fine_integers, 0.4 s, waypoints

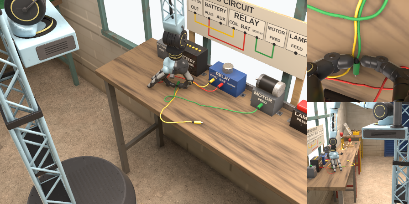R 584 -118 6, 1 3 -100, -70 72 1, 10, tips 0 -19 157, 30 124 158, 0 15 159, -30 121 160. Base. Camera -112 -1284 1114, 33 68 -66, 87 -49 -7
58384,-11831,555,-11779,28913,346,1036,0,-1898,15662,3034,12378,15763,0,1468,15904,-3034,12095,16029,0,0,0

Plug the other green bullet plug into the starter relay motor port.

58372,-11837,524,-11781,28906,331,518,0,-1487,15810,3034,12432,15650,0,1092,16001,-3034,12410,15666,6,-2,7
